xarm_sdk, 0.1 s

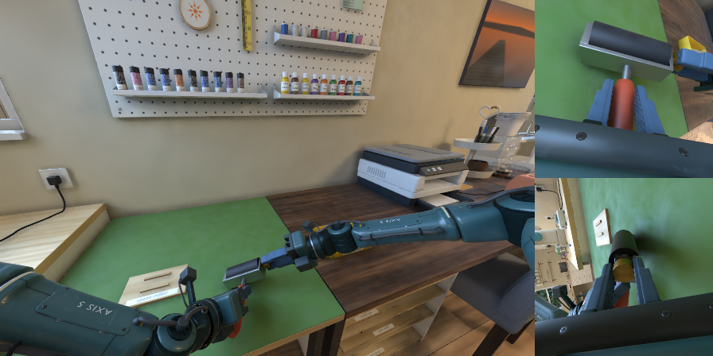R 471 -144 840, 32 83 -45, 10 -51 -86, 25. L 433 -60 805, 62 -58 -53, -32 -80 51, 27. Base. Camera 118 -28 1233, 89 -28 -36, -30 -95 0
right.set_servo_cartesian([470.7, -144.2, 839.6, -117.9, -13.9, -13.6])
right.set_gripper_position(191)
left.set_servo_cartesian([432.6, -59.6, 805.0, 136.3, -43.1, 11.6])
left.set_gripper_position(208)
base.move(0.0, 0.0, 0.0)

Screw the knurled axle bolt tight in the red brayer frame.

right.set_servo_cartesian([470.0, -142.5, 839.8, -118.2, -14.3, -13.3])
right.set_gripper_position(0)
left.set_servo_cartesian([432.5, -60.1, 805.9, 136.4, -43.4, 11.3])
left.set_gripper_position(12)
base.move(-0.2, 0.0, 0.0)
